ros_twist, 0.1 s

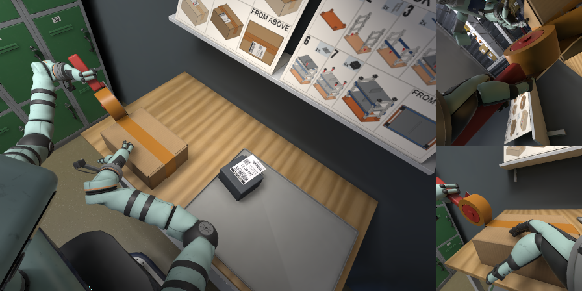R 356 278 117, 8 79 -61, 100 -5 6, 81, tips 13 -11 103, 18 89 104, 5 90 105. L 510 513 231, 94 -35 2, 33 87 -37, 0, tips 70 -34 85, 16 -27 71, 5 -27 68. Base. Camera 214 -205 793, 50 30 -82, 64 -76 11

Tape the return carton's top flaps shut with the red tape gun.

right_twist: {linear: {x: 0.000, y: 0.000, z: 0.000}, angular: {x: 0.00, y: 0.00, z: 0.00}}
right_gripper: {position: 0.072}
right_thumb: {thumb_x: 0.000, thumb_y: 0.000, thumb_z: 0.000}
right_index: {index_x: 0.000, index_y: 0.000, index_z: 0.000}
right_middle: {middle_x: 0.000, middle_y: 0.000, middle_z: 0.000}
left_twist: {linear: {x: -0.001, y: -0.043, z: 0.033}, angular: {x: 0.56, y: 0.04, z: 0.00}}
left_gripper: {position: 0.000}
left_thumb: {thumb_x: 0.000, thumb_y: 0.000, thumb_z: 0.000}
left_index: {index_x: 0.000, index_y: 0.000, index_z: 0.000}
left_middle: {middle_x: 0.000, middle_y: 0.000, middle_z: 0.000}
cmd_vel: {linear: {x: 0.000, y: 0.000}, angular: {z: 0.00}}
